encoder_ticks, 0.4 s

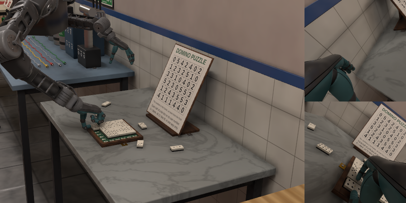R joints -26 74 -44 124 -49 -23 93, 256 -246 20, 17 11 -98, 84 51 20, 16, tips 17 25 107, 17 68 108, 6 45 62, -10 43 56. L joints -58 42 24 144 26 -53 27, 295 352 155, 0 0 -100, -100 0 0, 96, tips 15 12 123, 21 -106 124, 4 -106 125, -13 -107 122. Torso joints 427. Camera 586 -1941 755, -5 94 -34, 100 6 2
1756,2890,1548,3454,1494,1784,3108,16,17,25,107,17,68,108,6,45,62,-10,43,56,1391,2521,2318,3683,2345,1446,2350,96,15,12,123,21,-106,124,4,-106,125,-13,-107,122,427

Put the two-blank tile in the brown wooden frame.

1765,2902,1535,3508,1562,1722,3057,18,16,24,107,16,70,108,6,43,73,-10,41,64,1390,2521,2320,3683,2346,1446,2349,96,15,12,123,21,-106,124,4,-106,125,-13,-107,122,426
